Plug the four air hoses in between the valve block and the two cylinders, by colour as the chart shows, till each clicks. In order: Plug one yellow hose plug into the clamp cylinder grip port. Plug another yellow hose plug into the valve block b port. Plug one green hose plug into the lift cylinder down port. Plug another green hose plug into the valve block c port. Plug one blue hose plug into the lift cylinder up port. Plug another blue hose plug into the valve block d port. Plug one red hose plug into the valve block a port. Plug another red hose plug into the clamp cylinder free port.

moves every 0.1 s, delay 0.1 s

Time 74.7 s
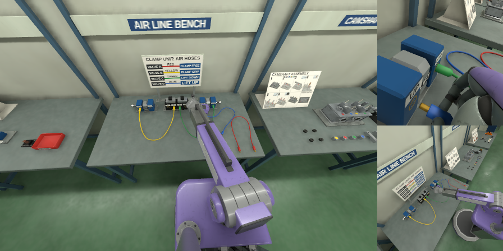C555 R530702432496591541600500509000t518536605i519558604m507533570r492528564l483531557e510651382

hold
hold
R501499502496499500500
R501499505493498499500
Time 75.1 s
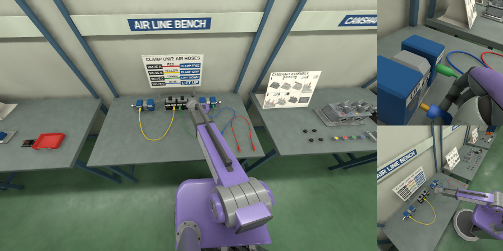C555 R530702432496591541600500509000t518536605i519558604m507533570r492528564l483531557e510651382

R500499506
R500499505498499500500
R500499504
R500499506
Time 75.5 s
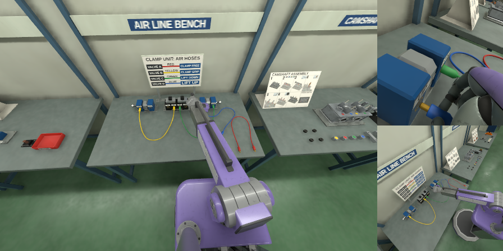C555 R530702434496594535599500511000t518536605i519558604m507533570r492528564l483531557e510650386

R499499508
R498500509
R497501511
R496501512500500500500
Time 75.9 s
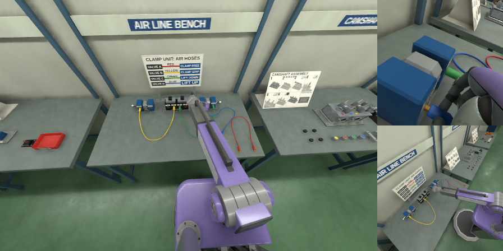C555 R529702437496594535599500511000t518536605i519559604m507533570r492528564l483531557e510650389

R496502513t505526478i507475476
R496502512
R496502509
R497502508
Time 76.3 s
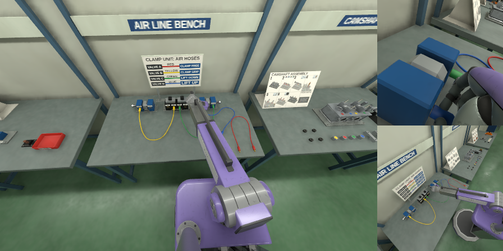C555 R528702440496594535599500510000t515537604i519559603m507533570r492528564l483531557e509650392

R499501505
R501501501
R502500498
R502500496
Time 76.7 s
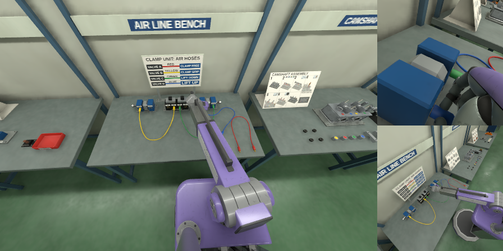C555 R529702439496593535599500511000t516537604i519560603m507533570r492528564l483531557e509650391

R502500497i507474479
hold
R502499498
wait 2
R502499499t502515491i503486491r500500499
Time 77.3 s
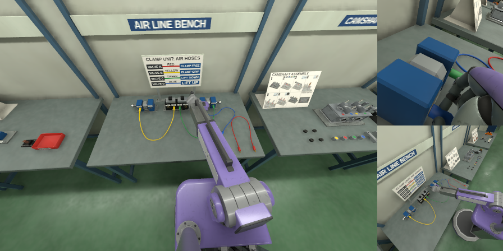C555 R529702438496594535599500511000t517536605i519559603m507533570r492528564l483531557e510650390

R502499500t500500499i500500499r500500501l500500501
Rt500499500i500501500r499500500l500500499
Ri500501500r500500499l501500500
Rt501499500r500500499l501500500
Rt501499499i500501500
Rt500497499i499503500
R501497499t500496500
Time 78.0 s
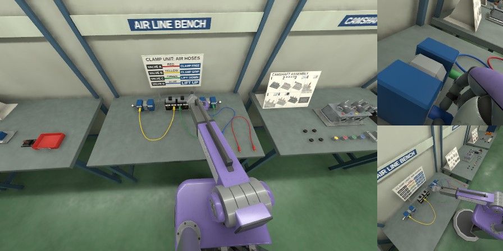C555 R529702438496594535599500511000t517534605i519561603m507533570r492528565l483531556e510650390

R501491497t500492499i499506501m500500505r500500503l500499504
R503483492500497500500t500492500i499507501m500501505r500499505l499500508
R507476486500490500500t500495500i499506502m500502511r499502509l499500506
R513477480500482500500t500498500m500501506r499501506l499501509
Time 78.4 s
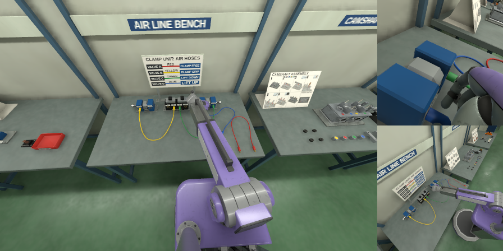C555 R530699437496594535599500512009t517526604i518567604m507533574r492528568l483530559e510647389

R519486475499473500500m500501504r499501504l500501506
R522494472499467500500t500500499m500501506r500502505l500502506
R523497472499465500500r500501503l500501502
R523498471499465500500r500501502l500501502
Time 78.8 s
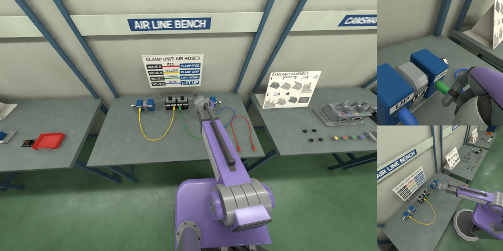C555 R535693428485594530589500545013t517524604i517571605m507534581r492530575l482531567e524641373

R523499471499465500500m499501503l500500502
R524499471500464500500m499501502r500501501
R524499472500464500500
R524499472500464499500m500501501
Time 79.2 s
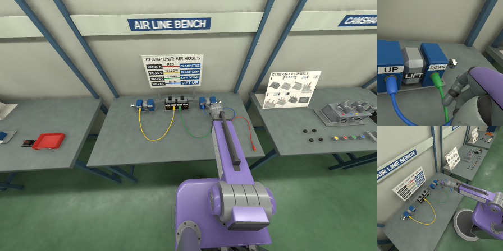C555 R544692416473595517557501582013t517525604i517571605m506535586r492531578l482532570e544640358

R523499472500464499500
R523499472500463500500
R523499472499462500500
R523500471499462500500
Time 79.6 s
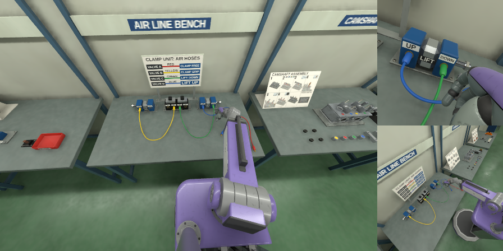C555 R553692404470595503510500600014t517525604i517571605m506536587r492532578l482532570e563639351

R523501470500462500500
R522503470500462500500
R522506471499461499500
R521512472499464499500
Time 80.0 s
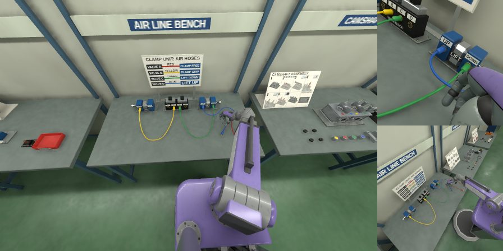C555 R562693392474596489459500591014t517525604i517571605m506536587r492532578l482532570e580640351

R520518475500468498500
R514520481500476499500
R508517489498485500500
R503510495497493501500
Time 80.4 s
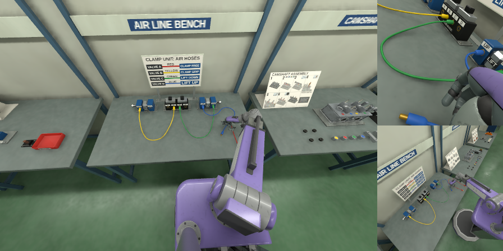C555 R570699382483597481424500565014t517525604i517571605m506536587r492532578l482532570e590645355

R501504498498497501500
R500501499
hold
hold
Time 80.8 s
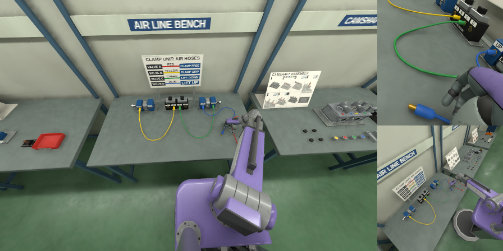C555 R571702380484596477420500560014t517525604i517571605m506536587r492532578l482532570e592648357

hold
hold
hold
R499500500
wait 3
R498501499
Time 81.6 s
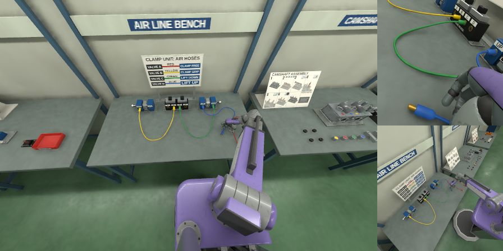C555 R570702381484596477420501560014t517525604i517571605m506536587r492532578l482532570e592648357

R494503498499501501500
R488507497497502502500
R484512496497502503500
R487518497498502503500
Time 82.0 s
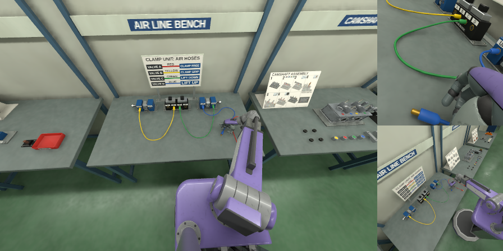C555 R567704380482595475421501561014t517525604i517571605m506536587r492532578l482532570e590649357

R493520498t500502501i500498500
R498517500t500505500i501495499
R500511499
R501505499500500500500i501495500
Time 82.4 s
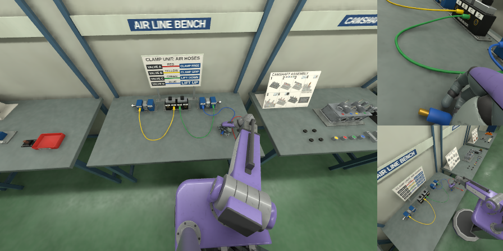C555 R564712379479594474422500562010t517527604i518568605m506536587r492532578l482532570e588656357

Rt500502500i500495500
R500499500
Rt500502500i500495499
Rt500503500i501495499
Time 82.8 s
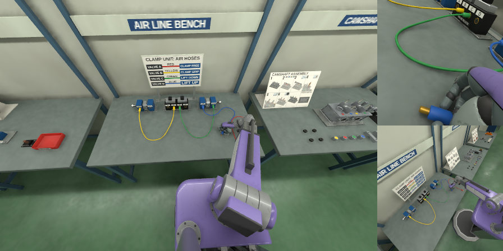C555 R564713379479594474422500562004t517530604i518563605m506536587r492532578l482532570e588657357

Rt500503500i501495499
Rt501504498i501495497r500500499
R500497500t502515492i503485490m500499497r500499496l501500498
R500491500t503525484i505478481m500498496l502499496
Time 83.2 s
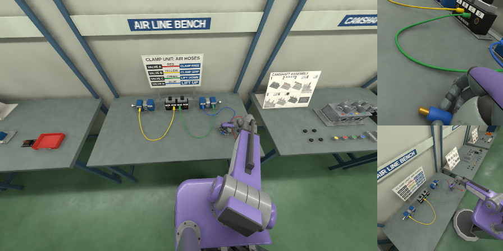C555 R564712379479594474422500562001t518532604i519559604m506536587r492532578l482532570e588657357

R497480501500503500500t503527481i506476479m500498496r500499496
R492469504499508499500t504529478i506476479m500498496r500499496l502499496
R483464509499516498500t504530477i506477481m500498496r500499496l501499496
R475466516498525498500m500499496r500499496l501499496
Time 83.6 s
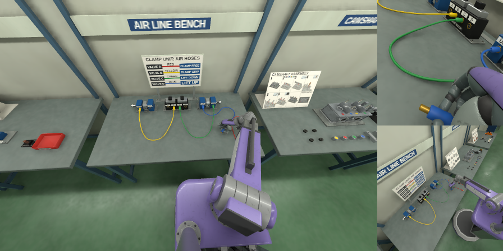C555 R562703381478594475427501568000t518533605i519557602m506534582r492530574l483531565e586651356

R469475521498531498500i506477481m501499496r500499496l501499496
R466484524498534498500t503529475i506476480m501499496r500499496l501500497
R466491526498535498500m500499496r500499496
R466496527497535499500t503528474m500499496r500499496l500501498
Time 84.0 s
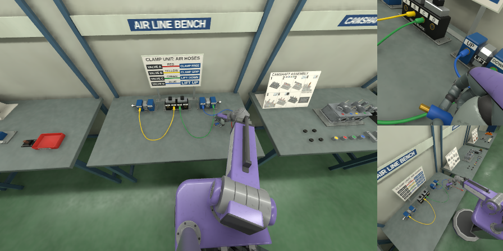C555 R549694390472594482462507592000t518534606i519558603m507532577r492529569l484530560e572641352

R465498526497535499500
R465499524497535499500t504528473m500500497r500500496l500501498
R464499521498535499500
R463500518498535500500
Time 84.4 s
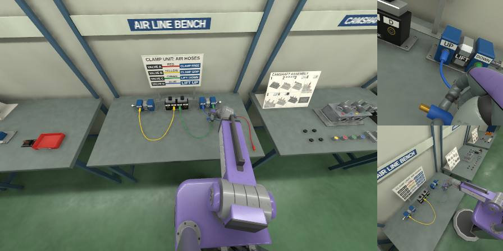C555 R535694400467594491510513599000t518535606i519558603m507532573r492528566l483531558e552638352

R463500515497534500500m500500497r499500497
R463500515497535501500
R463499516497535501500
R464499516497535502500
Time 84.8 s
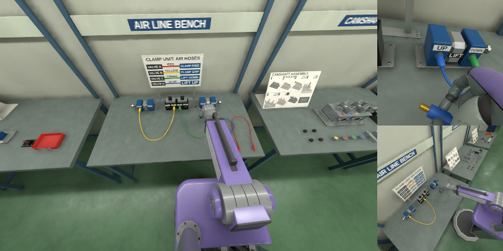C555 R520694407465594504555517582000t518535606i519558603m507532570r492529564l483531557e531637355

R464500517497535502500
R465501519497534503500
R464502520498534503500
R465505520498534503500
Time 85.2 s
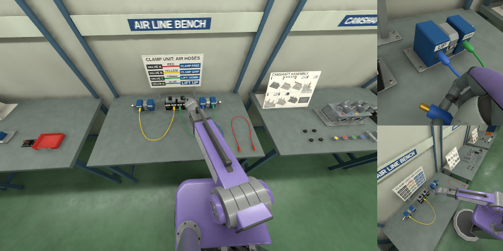C555 R505694415467593516586522546000t519535606i519558603m507532570r492528564l483531557e509637366

R467509520498531503500
R473514522499526503500t503528472i506476480m500501500
R482515520499518502500
R492513516
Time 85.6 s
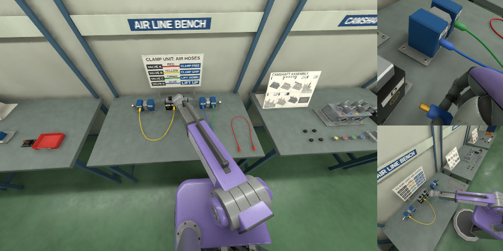C555 R493699424473592527596526508000t518535605i519558603m507532570r492528564l483531557e491640380

R498508510500502501500
hold
hold
hold
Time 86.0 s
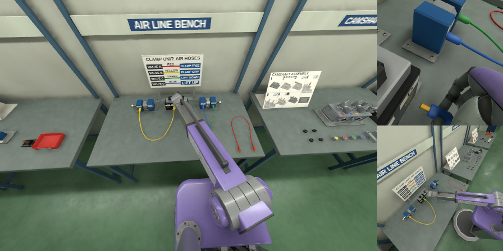C555 R492702428473592527596527504000t518535605i519559603m507533570r492528564l483531557e488644386

hold
hold
R502498499i506476481
hold
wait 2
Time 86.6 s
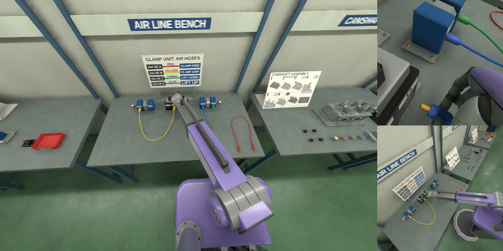C555 R492702428473592527596527504000t518535605i519559604m507533570r492528564l483531557e488644386

R501499503
R501500506
R501500508499500500500
R501500507
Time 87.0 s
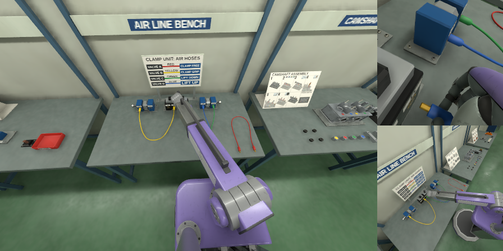C555 R492702429473592527596527504000t518535605i519559604m507533570r492528564l483531557e488644387

R501499506
R501499504
R501499505
R500499506
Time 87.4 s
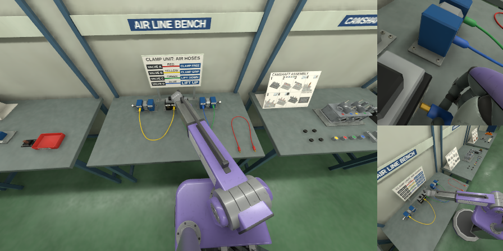C555 R492702432473593527596527504000t518535605i519559604m507533570r492528564l483531557e488644391

R499499508
R498498509
R497499511
R496499512
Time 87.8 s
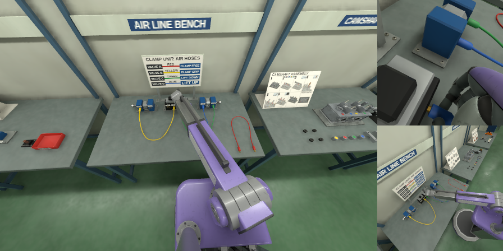C555 R491702435473593527596527504000t517536604i519560604m507533570r492528564l483531557e487644394

R497499512
R498498511t506524482i507472474
Ri508471472
R500498506
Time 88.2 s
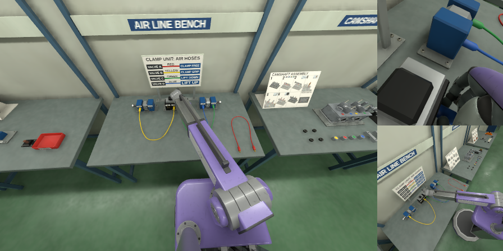C555 R490702437473593527596527503000t514538601i518563606m507533570r492528564l483531557e486644397

R501499503
R503499499500500500500
R504499497
R505498495
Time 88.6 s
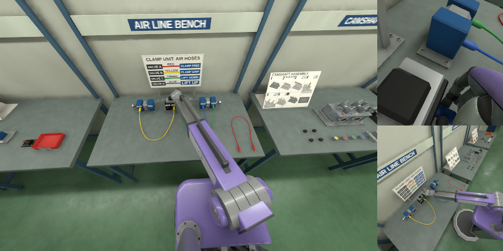C555 R491702437473592527596527503000t515538602i518562605m507533570r492528564l483531557e486644396

R504498495t506524482i508471474
hold
hold
R503498499t502514492i503483490r500500499
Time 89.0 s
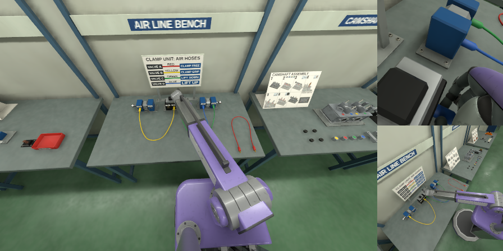C555 R491702436473593527596527504000t516537603i519561605m507533570r492528564l483531557e487644394

R503498501t499500500i500501500r500500501l501500500
R503498501t500499500r499500500l499500500
Ri499501499r500500499l499500500
Rt501499499i500500499r500500499l500500501
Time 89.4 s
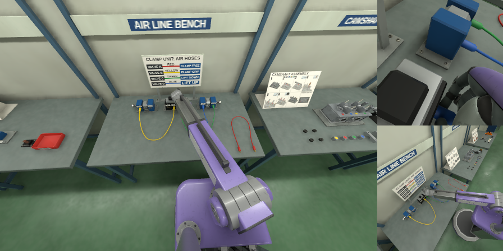C555 R491702437473593527596527503000t515536603i518563605m507533570r491528565l482531556e487644396

Rt501499499l501500500
Rt501495501i499504500m500500501r500500501l501500501
Rt502493500i499505500m500501508r500501505l500500506
Rt502493500i499503500m500502509r500501506l501499507
R501496499t502497500i500501500m499502509l500501508
R501491497t500496500i499503500r500501503l500501503
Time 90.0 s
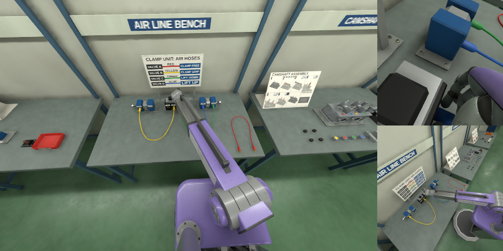C555 R491702437473593527596527503007t517529603i518568605m507533576r492529569l482530561e487644396

R504483493500497500500i500503500m500501503r500501503l500501502
R510477486501492500500t500498500m500501503r500501503l500501503
R520477480501484499500m500501503r499501503
R529484474502476498500t500500501m500501503r499501503
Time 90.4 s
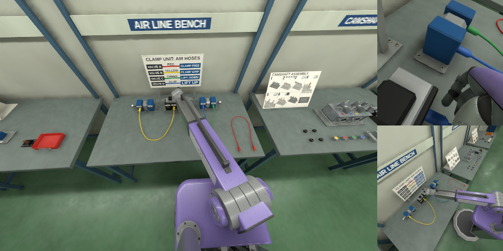C555 R493696434472593526596527508013t517525603i517570605m507535581r492530573l482531565e489639392

R534492472502471498500m500501503r499501503l500501502
R536496471502469499500l500501502
R536498471502469499500m500500502r500500502l500501502
R536498472502469499500m500500502
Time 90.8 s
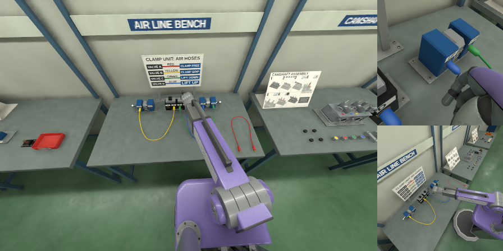C555 R505692423466593516587524544014t517525604i518571605m507536585r491531577l482532568e506636376

R536498473503469499500l500500501
R537499473503468500500l500500502
R537499472503468500500
R537499473503468500500
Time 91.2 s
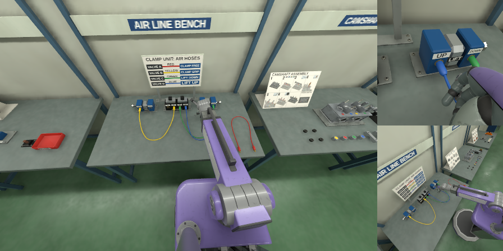C555 R519692412463593503559521578014t517525604i518571605m507536587r491531578l482533569e527636362

R538499473502468500500
R538499474502468500500
R537500473502467500500
R537500471503467500500
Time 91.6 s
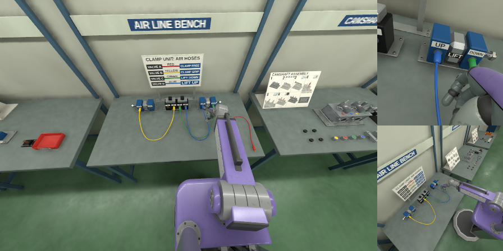C555 R534692400464593490520518596014t517525604i518571605m507536587r491531579l482533570e548636353

R538500469502467499500
R537499468502467498500
R538499466502467497500
R538500465503467496500
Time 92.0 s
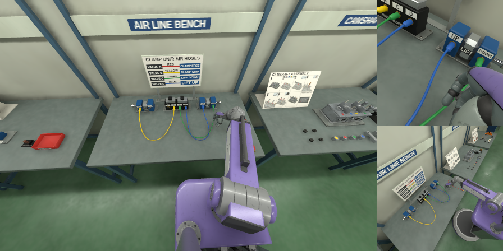C555 R549692388472594479476514596014t517525604i518571605m507536587r491531579l482533570e567637349

R539500465503467495500
R539500465504468494500
R539501465504468493500
R539502466504467493500
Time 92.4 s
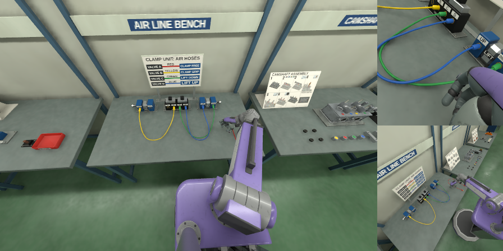C555 R566692374489597477437511577014t517525604i518571605m507536587r491531579l482533570e581636344

R538504468501466496500
R535505470497466499500
R533508473492465502500
R530511476488466504500
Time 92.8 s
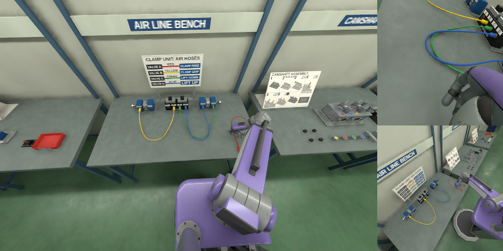C555 R581694361504598480410512541014t517525604i518571605m507536587r491531579l482533570e593637342

R526514479486469504500
R522515481486472504500
R516514486488479503500
R509511493491488503500
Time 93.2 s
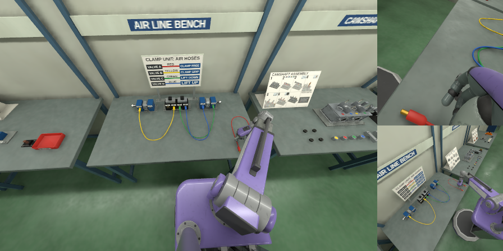C555 R592699351509594468400508497014t517525604i518571605m507536587r491531579l482533570e602644352

R503506498494495502500
hold
hold
R500500499499500499500
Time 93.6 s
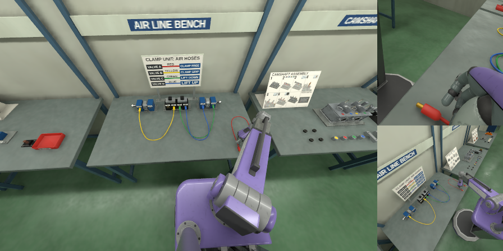C555 R594702349509592461401504486014t517525604i518571605m507536587r491531579l482533570e604649356

hold
hold
R498501498499501500500
R495503496499503501500
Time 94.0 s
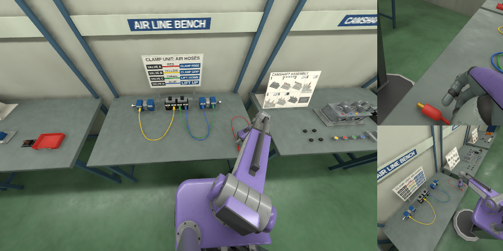C555 R594702349510591460401504486014t517525604i518571605m507536587r491531579l482533570e603649356

R491507492497506502500
R489512489497508503500
R491518491497507503500
R495521494t500502500i500499500
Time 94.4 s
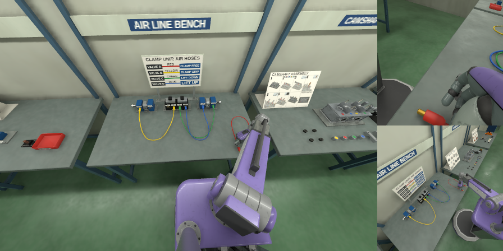C555 R591705346505590457400502493014t517525604i518571605m507536587r491531579l482533570e603653354

R498517498t500505500i500495500
R499512499500501500500
Ri500495500
Ri501495500
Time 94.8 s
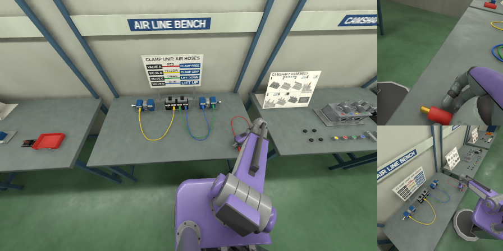C555 R589712345502589455400500496008t517528604i518567605m507536587r491531579l482533570e603660352

Rt501501499i501495499
Rt501502500i501495499
Rt500503500i500495499
Rt500504500i501495499
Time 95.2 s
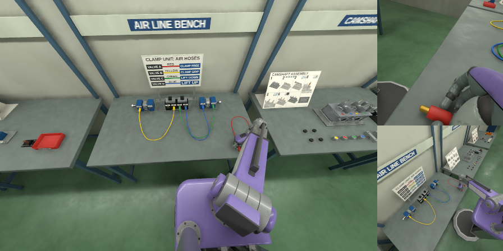C555 R589712345502589455400500497003t518531604i519562605m507536587r491531579l482533570e603660352

Rt500504498i501495498r500500499
Rt501515492i503486490m500499497r500499496l501499498
Rt503525483i505478480m500498496l501499496
R499501500t504527481i506476478m500498496r500499496l502499496
